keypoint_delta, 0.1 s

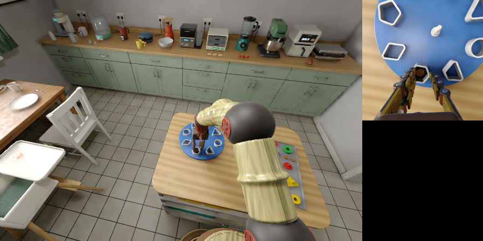R 110 840 505, 0 100 0, 100 0 -2, 35. Base. Camera 915, 0 75 66, 100 0 0

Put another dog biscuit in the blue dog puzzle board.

R546487507501501497501500502 B500500500
